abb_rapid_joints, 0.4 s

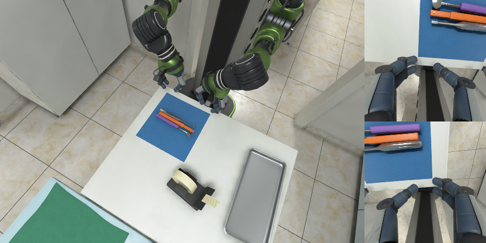R joints -28 -2 110 38 -92 116, 393 24 61, 1 1 -100, 16 -99 -1, 29, tips 0 -23 145, 12 22 146, -12 22 146. L joints 7 -15 123 42 -102 103, 368 182 62, 0 -2 -100, 16 -99 2, 32, tips 0 25 145, 12 -24 146, -12 -25 147. Torso joints 707. Base. Camera 749 303 669, -39 -23 -89, -61 79 7
T_ROB_R: MoveAbsJ [-28.1,-1.5,109.7,37.9,-91.6,115.6], vmax, fine, tool0;
T_ROB_R: g_MoveTo 28.7;
T_ROB_R: Set_thumb [0.0,-23.4,145.4];
T_ROB_R: Set_index [11.5,22.4,146.4];
T_ROB_R: Set_middle [-11.5,22.4,146.4];
T_ROB_L: MoveAbsJ [7.1,-15.1,122.6,42.0,-101.8,102.9], vmax, fine, tool0;
T_ROB_L: g_MoveTo 32.4;
T_ROB_L: Set_thumb [0.0,25.1,144.9];
T_ROB_L: Set_index [11.5,-24.1,146.4];
T_ROB_L: Set_middle [-11.5,-24.6,146.5];
Set_torso [707.4];
Set_base [0.0,0.0,0.0];

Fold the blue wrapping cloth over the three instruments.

T_ROB_R: MoveAbsJ [-28.2,-1.8,105.4,38.1,-88.0,113.6], vmax, fine, tool0;
T_ROB_R: g_MoveTo 32.6;
T_ROB_R: Set_thumb [0.0,-25.4,145.4];
T_ROB_R: Set_index [11.5,24.4,146.4];
T_ROB_R: Set_middle [-11.5,24.4,146.4];
T_ROB_L: MoveAbsJ [6.8,-15.4,118.3,41.4,-98.2,100.0], vmax, fine, tool0;
T_ROB_L: Set_index [11.5,-24.2,146.4];
T_ROB_L: Set_middle [-11.5,-24.1,146.4];
Set_base [0.0,0.1,0.0];
